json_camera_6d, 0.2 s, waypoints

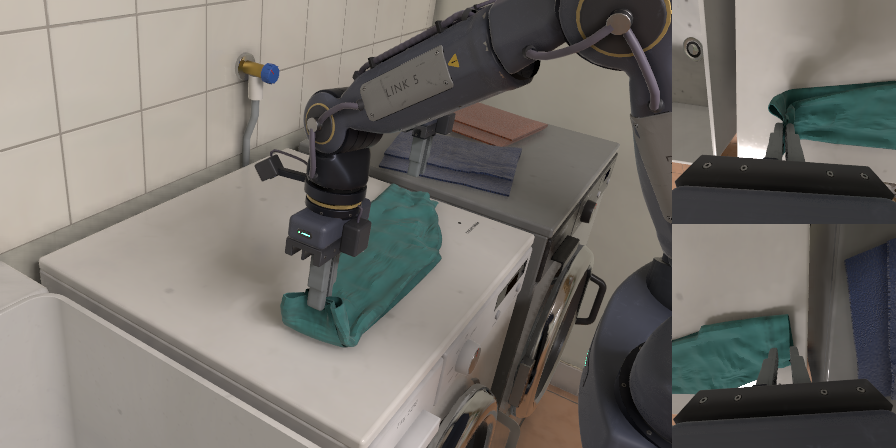R 149 -103 1173, -14 90 41, 50 -29 82, 16. L -20 88 778, -13 89 43, 50 -32 81, 4. Base. Camera 525, 10 -87 -48
{"right": {"position": [0.149, -0.103, 1.173], "rotation": [-0.854, -0.322, 0.408, 0.500, -0.291, 0.816], "gripper": 0.016}, "left": {"position": [-0.020, 0.088, 0.778], "rotation": [-0.855, -0.323, 0.406, 0.501, -0.317, 0.805], "gripper": 0.004}, "base": [0.000, 0.000, 0.000]}

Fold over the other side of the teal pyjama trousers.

{"right": {"position": [0.149, -0.103, 1.173], "rotation": [-0.854, -0.323, 0.408, 0.500, -0.291, 0.816], "gripper": 0.016}, "left": {"position": [-0.009, 0.064, 0.785], "rotation": [-0.855, -0.321, 0.407, 0.493, -0.264, 0.829], "gripper": 0.003}, "base": [0.000, 0.000, 0.000]}
